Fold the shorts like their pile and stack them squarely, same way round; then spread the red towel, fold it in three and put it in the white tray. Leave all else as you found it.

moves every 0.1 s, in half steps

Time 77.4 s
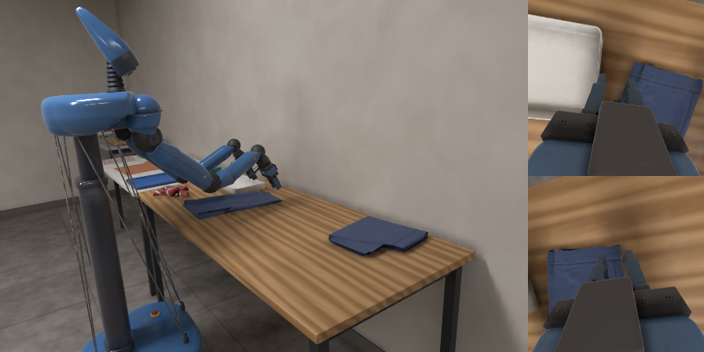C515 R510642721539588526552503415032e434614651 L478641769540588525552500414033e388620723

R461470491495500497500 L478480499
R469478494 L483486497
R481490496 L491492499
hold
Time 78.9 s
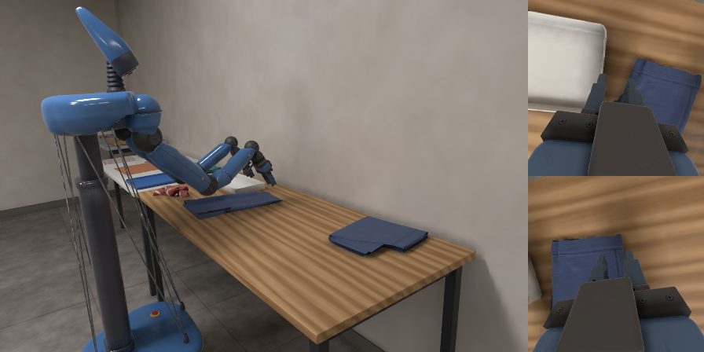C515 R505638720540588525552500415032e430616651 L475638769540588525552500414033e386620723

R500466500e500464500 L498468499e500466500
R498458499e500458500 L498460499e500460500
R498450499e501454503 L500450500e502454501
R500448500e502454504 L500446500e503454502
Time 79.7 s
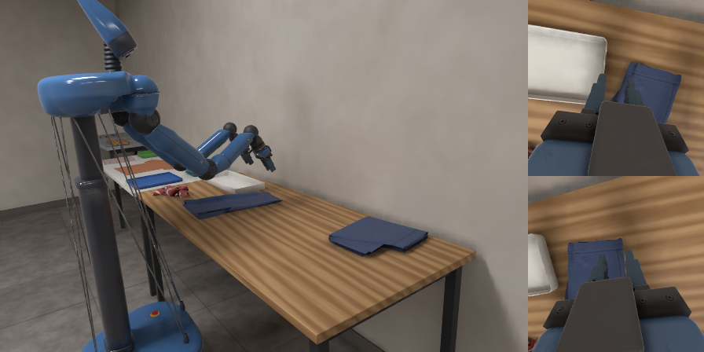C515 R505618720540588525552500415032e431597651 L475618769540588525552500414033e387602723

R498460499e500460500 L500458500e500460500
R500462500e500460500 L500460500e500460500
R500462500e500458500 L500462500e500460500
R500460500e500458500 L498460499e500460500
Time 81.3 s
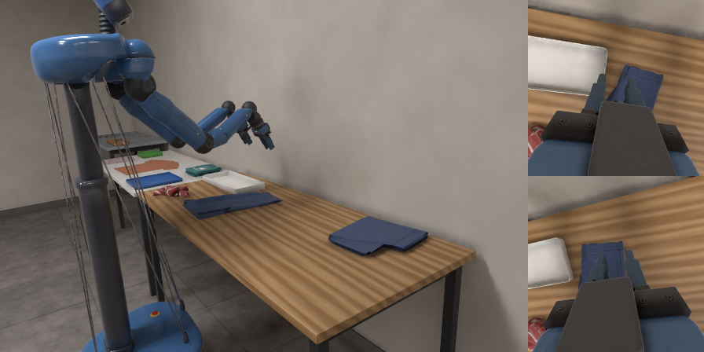C515 R504590720540588525552500415032e430568651 L475591769540588525552500414033e386573723

hold
R498498499498500499505 L498498499500500500503
R490502497499500502500 L490500497
R479506493499500502509 L479504493497500501506
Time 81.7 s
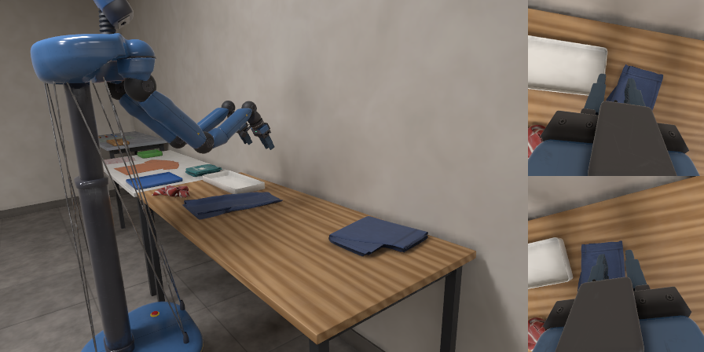C515 R504590719540588524552500415034e430569651 L474590769540588525552500414036e386573723

R466510487498500503500 L466512487496500502500
R453516485497500505504 L454516483497500505503
R439520481497500505500 L439520479496500507500
R426526476496500507505 L427526474496500507500
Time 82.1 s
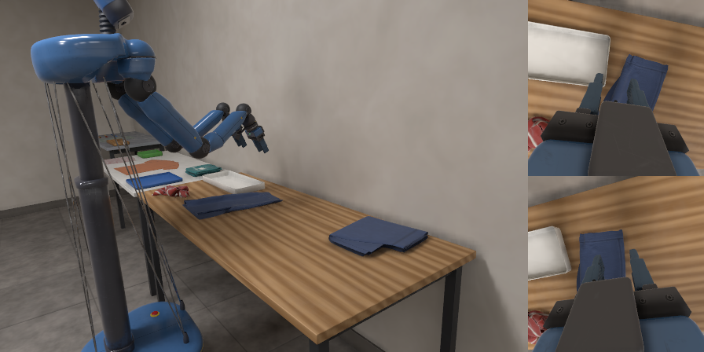C515 R494594716537590523552500415045e425574648 L464594765537590522552500414042e379579720

R419532472495500509500 L422532471494500506500
R417536471495500509504 L418534469493500508505
R417536471495500509500 L417536468495500509500
R417538471495500509504 L419538468495500509503
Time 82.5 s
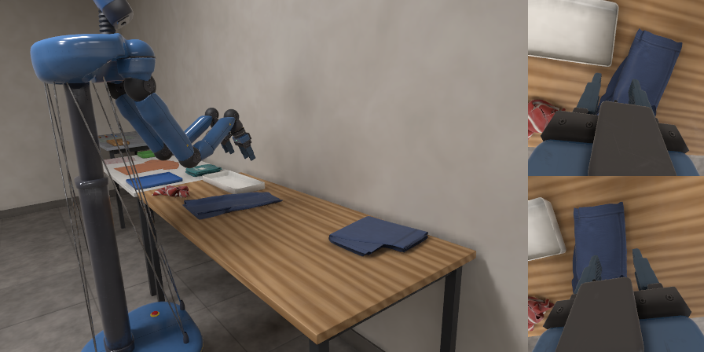C515 R476602710531593520552501415054e414583641 L446602758532593518552499414047e366587715

R420540470495500509500 L419540468493500508500
R420540470495500509504 L421540469493500508503
R420542470497500510500 L421542469495500509500
R421544469497500510505 L421542469494500510500
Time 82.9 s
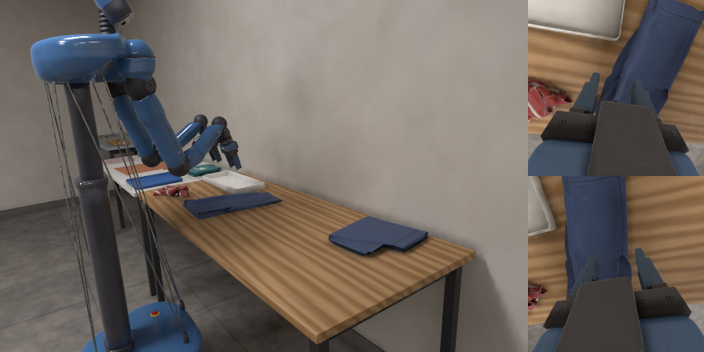C515 R458611703525595517552501414062e404589632 L428611751527595514552498414053e352593708

R423544470494500510500 L424542468492500509500
R423544470494500510504 L427544467493500508505
R425548471494500510500 L427548467494500510500
R425550471494500510504 L426550469494500510503
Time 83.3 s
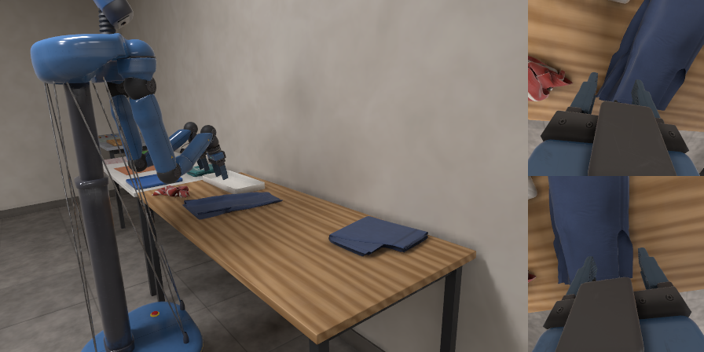C515 R442620697519597513552501414071e396594623 L414620745521597510552497415058e338596700

R426550469497500510500 L427550467493500508500
R427552467497498510505 L428552465492500509503
R430552469496498511500 L431552467494500510500
R434552471494500510504 L435552469495500509503
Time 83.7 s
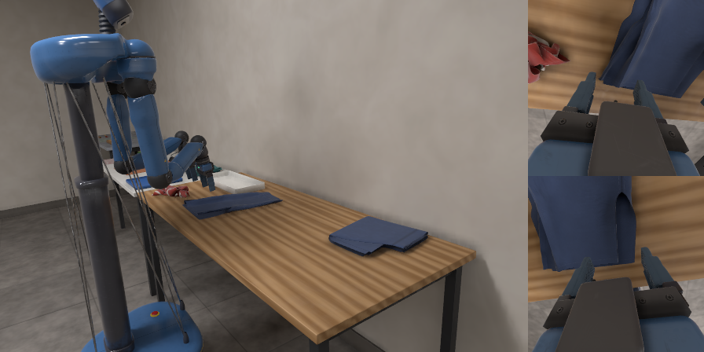C515 R426632690512599510552502415080e389596612 L397631737514599505552497415064e324596691

R441546475495500509500 L442546473496500507500
R452538479496500507504 L453540478496500507500
R463530484499500506500 L463532484495500504500
R475522488500500504500 L475522488496500502500
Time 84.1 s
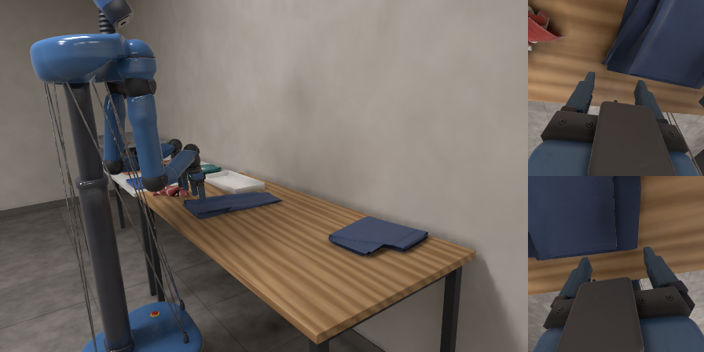C515 R414641685506600506552502415088e386596605 L385641732509600501552496415067e315594684

R486512492 L486512492498500503500
R494504499 L497504498501502503503
L500500500
L500498500500500500500
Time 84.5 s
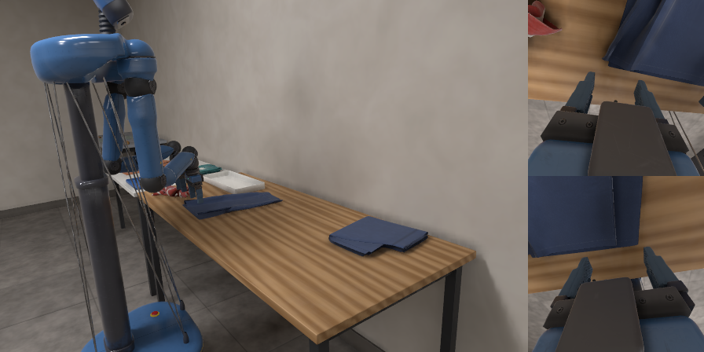C515 R411644683505600506552503414088e386597604 L383644730508600501552497414067e314594683

hold
hold
L500500500
hold
hold
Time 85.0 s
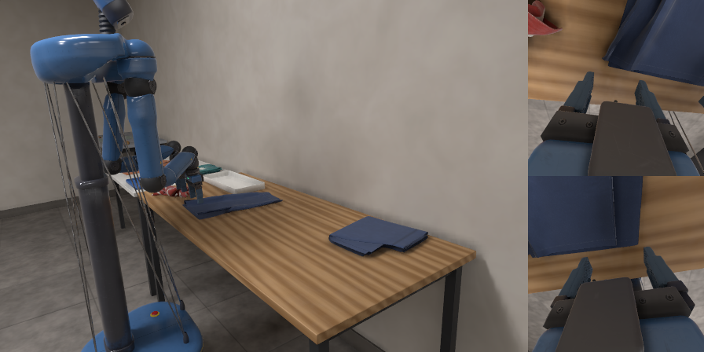C515 R411644683504600506552503414088e386597604 L383644730508600500552496415070e314594683

L508526526499500502497
L514550547
L514556540499500502500
R502500501 L509554524
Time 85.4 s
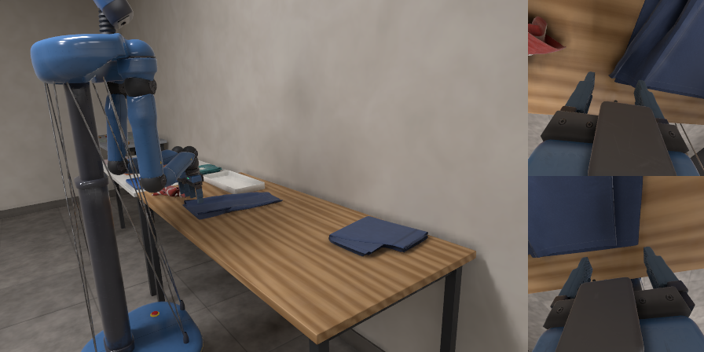C515 R411644683505600506552503414088e386597604 L385652737506600499552496415067e320595686

L506548513
L502540504
L500530500
L501520498503500502500
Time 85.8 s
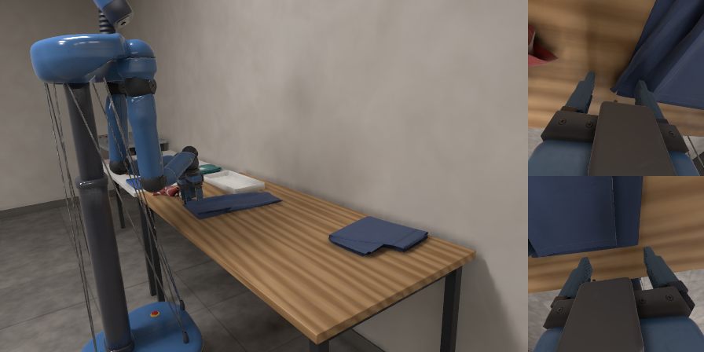C515 R411644683505600506552503414088e386597604 L386662739506600500552497414067e322596688

L503510490
L504504484
L504502481498500499500
L502502480497500498500
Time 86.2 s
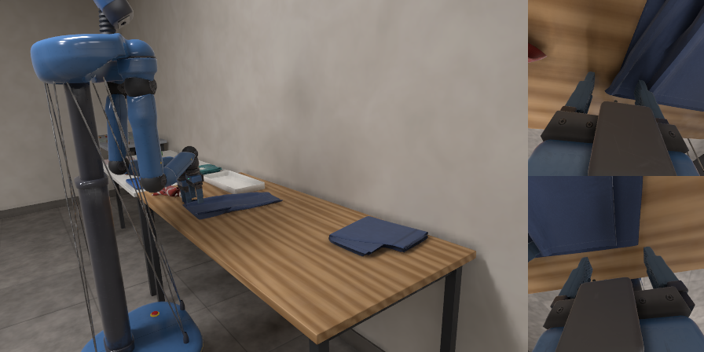C515 R411644683504600506552503414088e386597604 L387664736506600500552497414067e320596687

L501504487497500498500
L500508496497500498500
L500506500497500498500
hold
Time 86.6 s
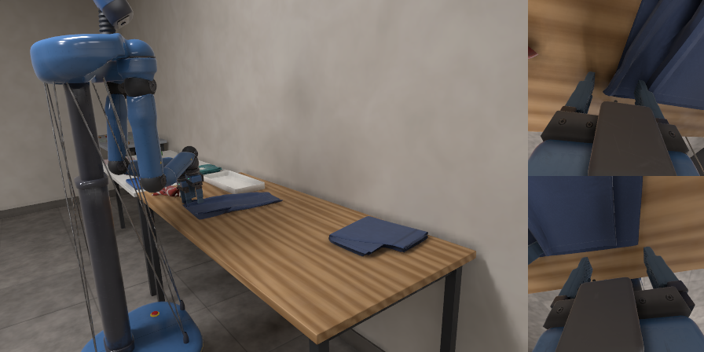C515 R411644683505600506552503414088e386597604 L387665735507600498552494415067e320595687

L501502498
hold
L500502500500500500493
hold
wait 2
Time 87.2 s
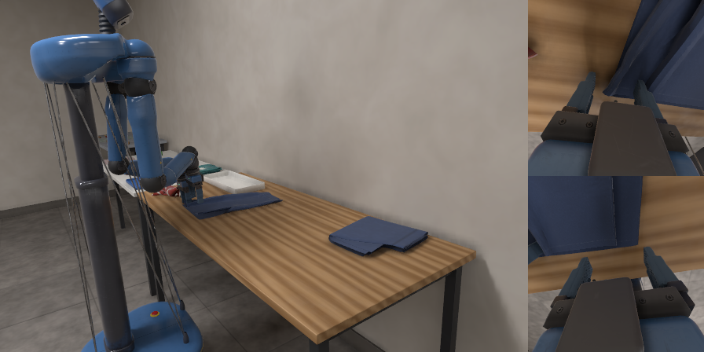C515 R411644683505600506552503414088e386597604 L387665734507600497552494415061e320596687

hold
hold
L500502500502500501492
L502502497500500500500
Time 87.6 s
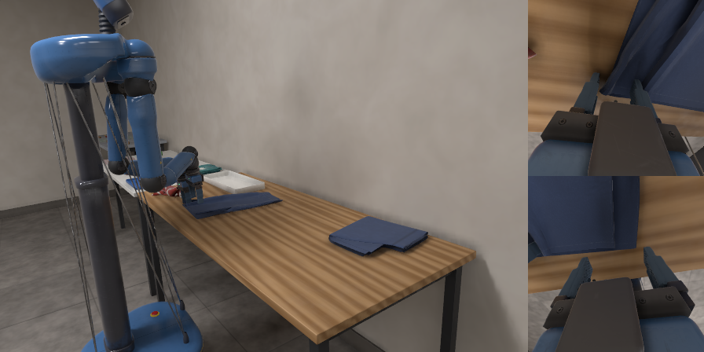C515 R411644683505600506552503414088e386597604 L387665734507600497552494415053e320596687

L503502495500500500492
L504502493498500499500
L504504493498500499492
L502504492
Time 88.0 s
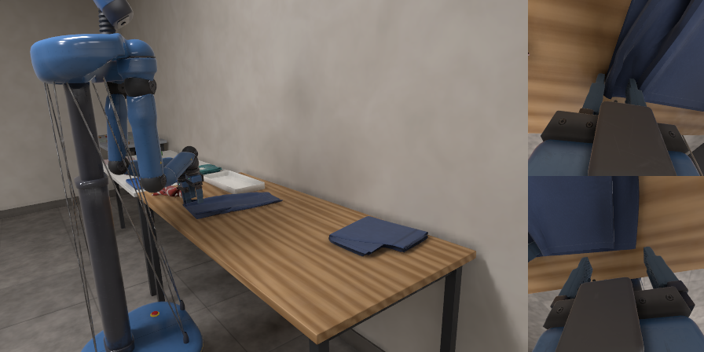C515 R411644683505600506552503414088e386597604 L388665733508600496552492415037e320596687

L502502492500500500492
L504504493498500499500
L504504493498500499493
L505504491498500499500
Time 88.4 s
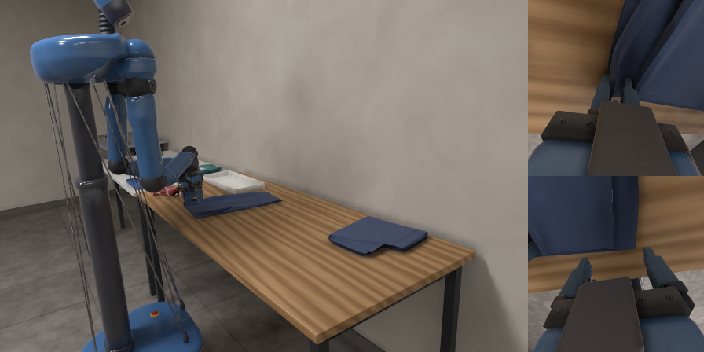C515 R411644683505600506552503414088e386597604 L389664731509599495552491415022e320595687

L502504492498500499492
L503504490
L503506490498500499492
L503504490498500499492
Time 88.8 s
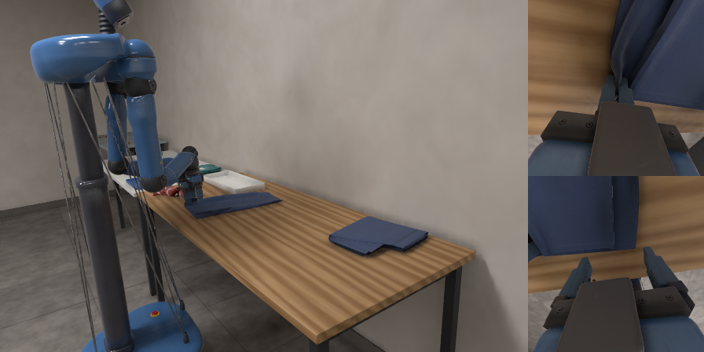C515 R411644683505600506552503414088e386597604 L390664730510599493552489415009e320595687

L502506492498500499495
L501506494
L501506494497500501500
hold
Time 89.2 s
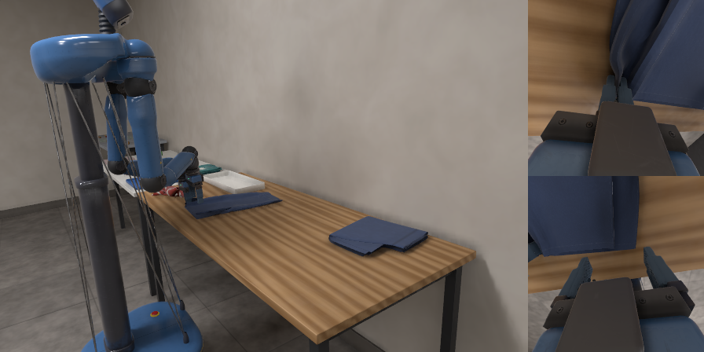C515 R411644683505600506552503414088e386597604 L391664729511599492552488415007e320595688

hold
hold
R505500491 L500494496501500498500
R514498480 L504482493503500499500
R520498470 L509470489507500500500
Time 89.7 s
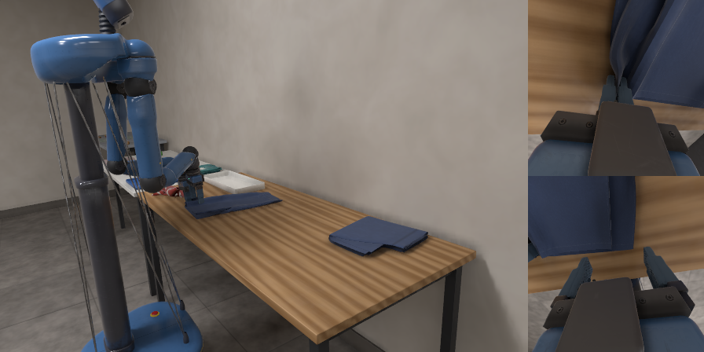C515 R412644681504600506552503415088e385597602 L391662728512599493552488415007e319595687

R525498461 L514458487508500498500
R527496458 L516454488506500497500
R527498458 L517452487505500496500
R527498460 L519454488505498496500
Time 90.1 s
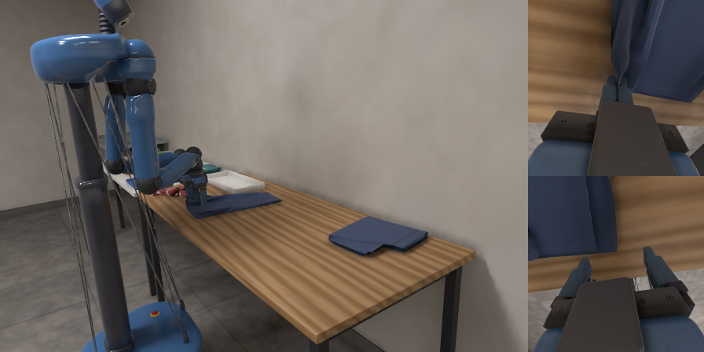C515 R417643674504600507552504415088e383596597 L394654725513599498551491415007e316595688

R527498460 L521454487503498495500
R528498459 L523454488503500495500
R526498459 L521458487505500496500
R521498468 L518466489
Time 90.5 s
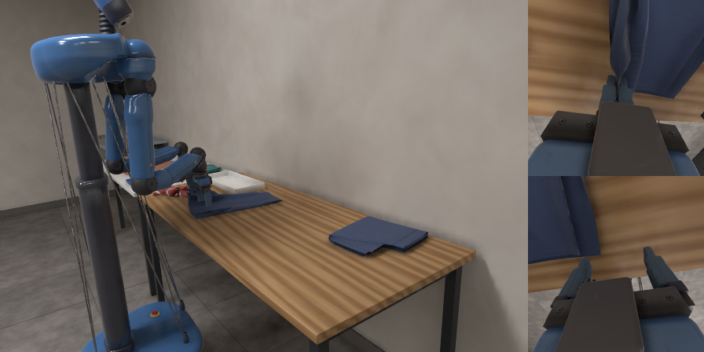C515 R424643665504600507552503414088e379596593 L399644723517599501552492415007e317595689

R513498477 L513476494502500497500
R508498491 L508488498
hold
R500500500
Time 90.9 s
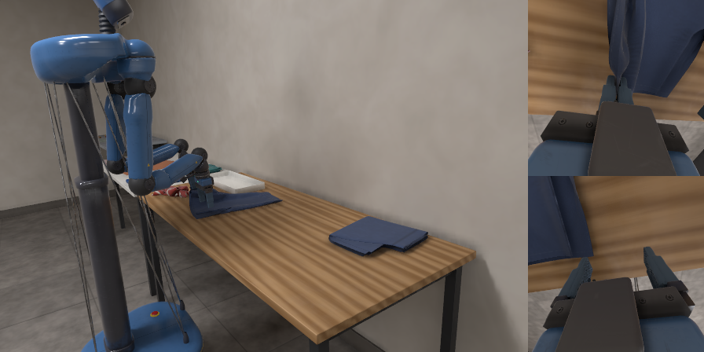C515 R426642661504600506552503414088e378596592 L401639721519598502552492415007e317595690

hold
hold
hold
R501500498 L505490496501500498500
R503500495 L512480491502498497500
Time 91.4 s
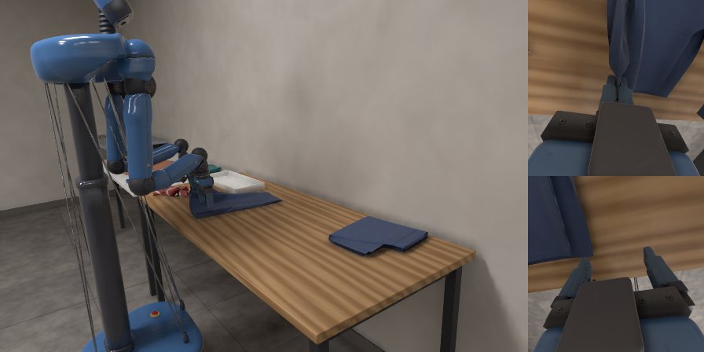C515 R427642660505600506552503414088e378596592 L402639721519598503551492415007e317595690

R503500490501500503500 L520472486503498495500
R504500486502500504500 L526462483501500494500
R504502484503500502500 L531456478502500492500
R507502483 L533452475503500490500
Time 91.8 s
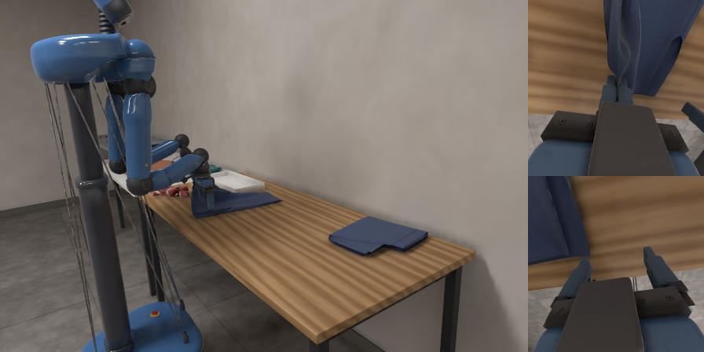C515 R428643658503600508552505415088e376595591 L407631717524597505552491415007e320596692

R507500483503500502500 L535450476503498490500
R505500482 L536450477503498490500
R505502482503500502500 L537452475503500490500
R507502483 L536452477503500490500
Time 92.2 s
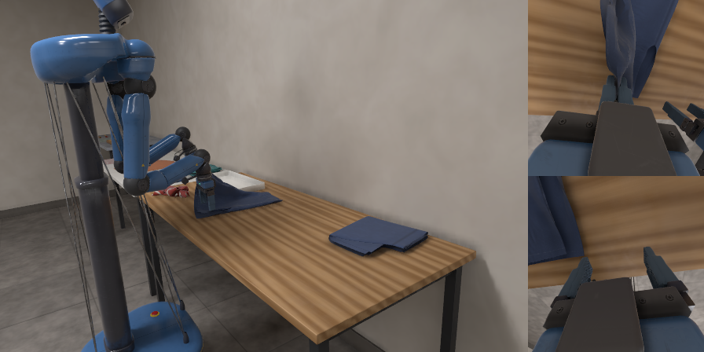C515 R429643654501599510552508415088e374595590 L415620712531595507551490415007e325596695

R507500483502500501500 L536450477502498489500
R507500483503500502500 L537450475503498488500
R507500483503500502500 L539452476504498489500
R505502482503500502500 L538452478504498489500
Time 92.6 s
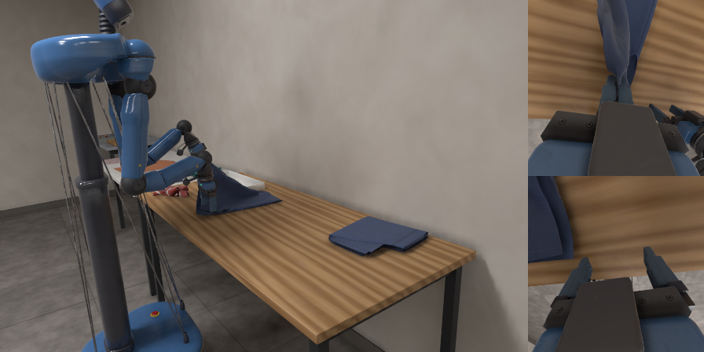C515 R431643651500599513552511415088e371595590 L423611707538592510552488415007e333597696

R505502482 L535456479503500490500
R506500485502500501500 L532462481502500492500
R503500490 L524470486502498492500
R501500494 L517478491
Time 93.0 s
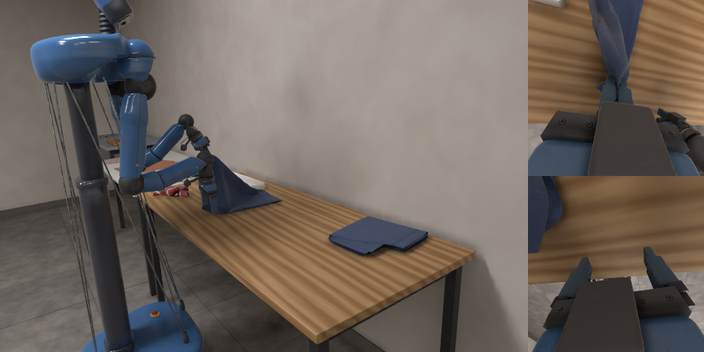C515 R432643647499599514551513415088e369594590 L431601703544589512552486415007e340596696

R500500496 L507488495
L501496498501500498500
hold
R500500500502500501500
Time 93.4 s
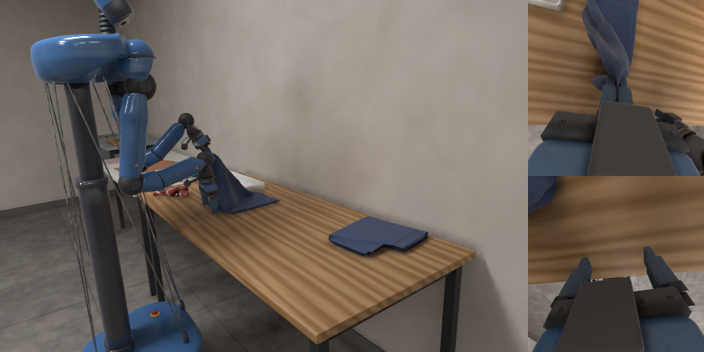C515 R432644646499599514552513415088e369594590 L432600702545588513551486415007e342596695

hold
hold
R500498500
hold
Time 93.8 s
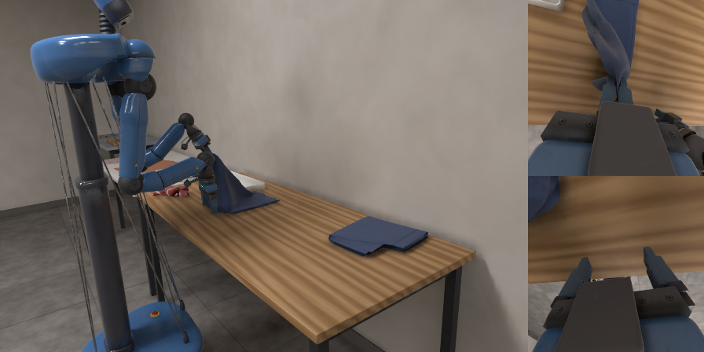C515 R432644646498599515552514415088e369594590 L432600702545588513551486415007e342596695

hold
hold
L500498500
hold
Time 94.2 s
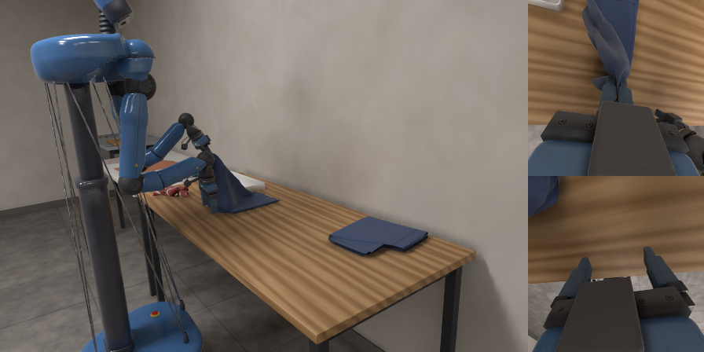C515 R432643647498599515552514415088e369594590 L432600702545588513551486415007e342596695

hold
hold
hold
hold
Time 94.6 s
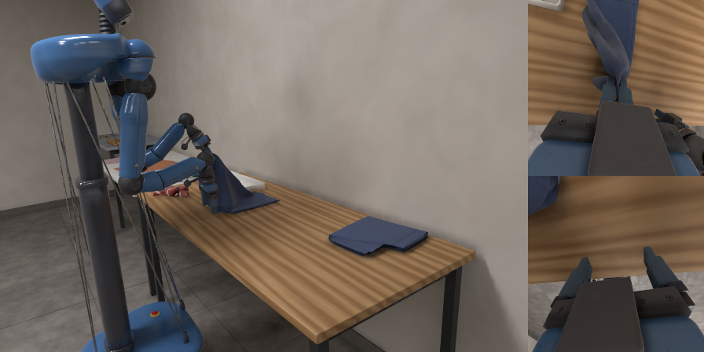C515 R432643647498599515551514415088e369594590 L432600702545588513551486415007e342596695

hold
hold
hold
hold
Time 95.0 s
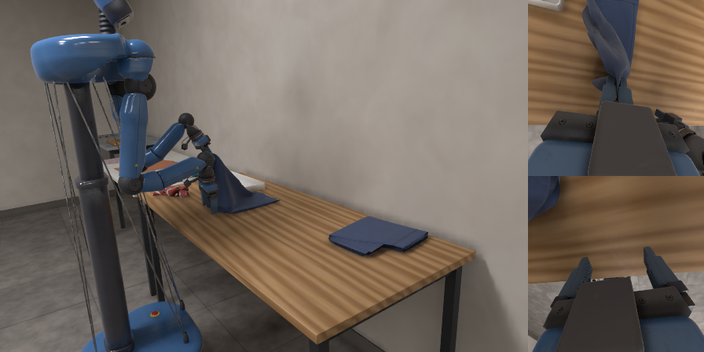C515 R432643646498599515551514415088e369594590 L432600702545588513551486415007e342596695

hold
hold
hold
hold
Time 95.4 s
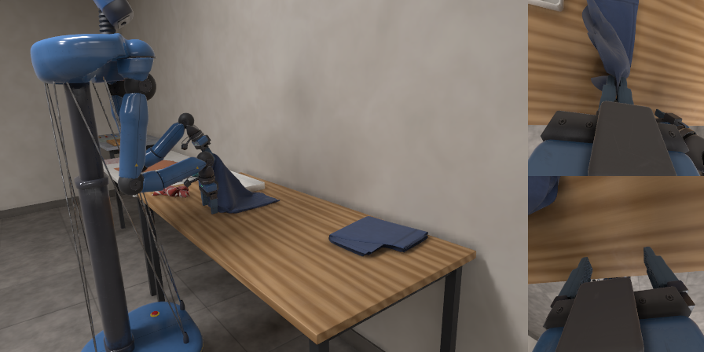C515 R432643646498599515551514415088e369594590 L432600702545588513551486415007e342596695

hold
hold
hold
hold
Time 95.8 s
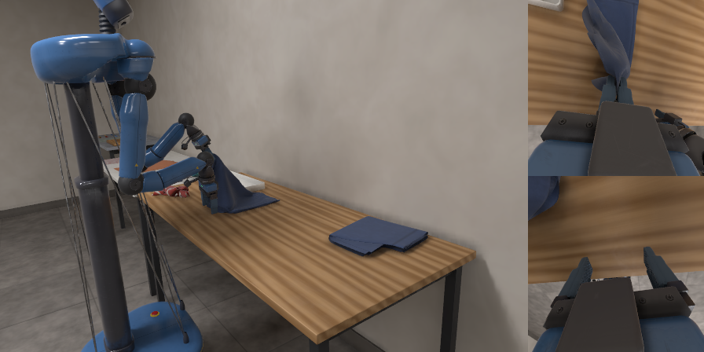C515 R432643646498599515551514415088e369594590 L432600702545588513551486415007e342596695

hold
hold
hold
R502500497 L498498492498500499500
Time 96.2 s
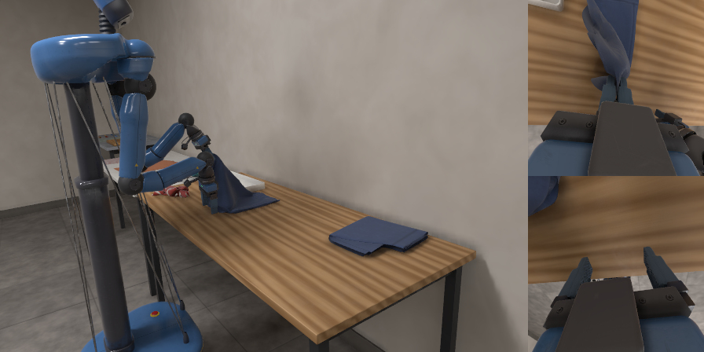C515 R432643646498599515551514415088e369594590 L432600702545588513551486415007e342596695

R505500491 L498500480497500498500
R506500485 L497500468496500495500
R509500480 L495500460494500494500
R512498479 L490502457491500495500
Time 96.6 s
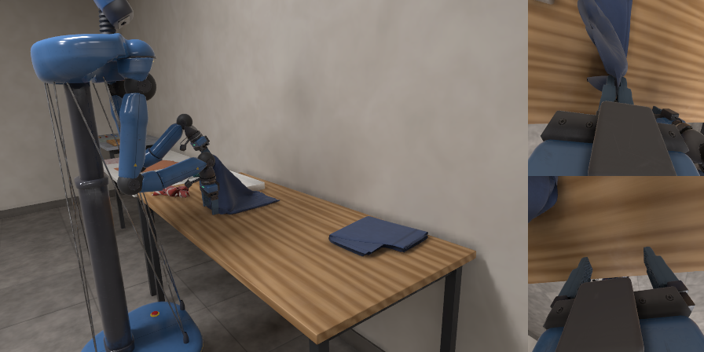C515 R434644643498599515551514415088e368594591 L432600696548587510551482416007e340596695

R512498479 L488502456491500495500
R512500479 L488502456491500495500
R513500477 L487506458491500495500
R513500477 L484508459491500495500
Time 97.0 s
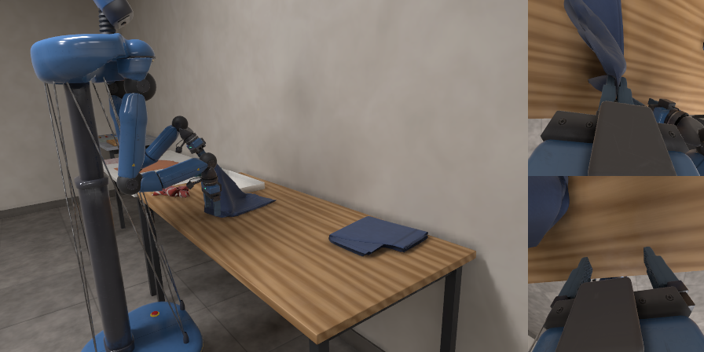C515 R437643639498599515551514415088e367594593 L429601686551586504550475417007e335596695

R514500480 L482508460491500495500
R512500479 L482508462491500495500
R512498479 L480510466491500495500
R509498484 L484510472493500496500
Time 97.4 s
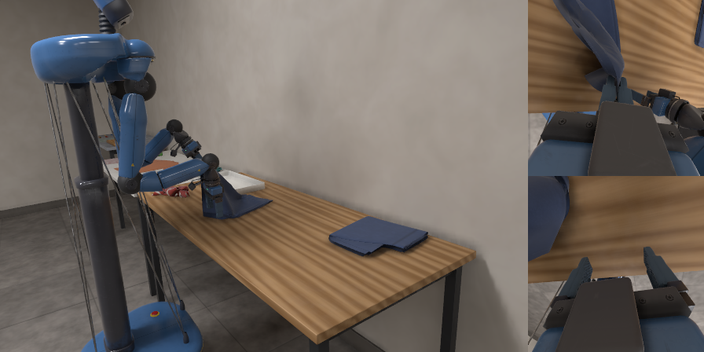C515 R440643634498599515551514415088e367594595 L425603678554584499549468419007e328596696

R506500490 L489506482495500497500
L494502490
hold
hold
